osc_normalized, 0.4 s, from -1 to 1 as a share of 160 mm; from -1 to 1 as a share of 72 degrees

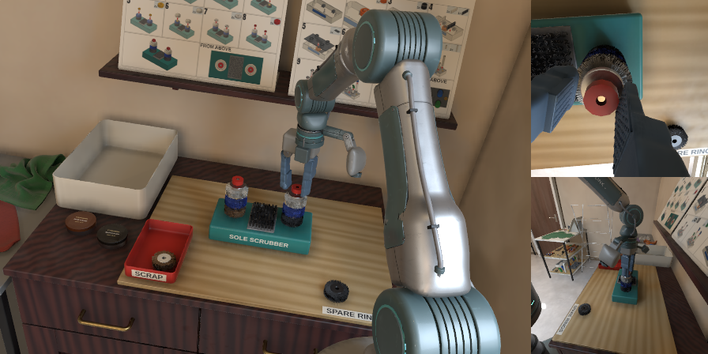R 619 115 174, -2 -5 -100, -44 -90 5, 36. Camera -409 270 855, 84 -5 -54, 1 -99 11

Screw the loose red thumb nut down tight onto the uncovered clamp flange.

[0.001, 0.006, 0.006, -0.001, -0.002, 0.008, 1.00]
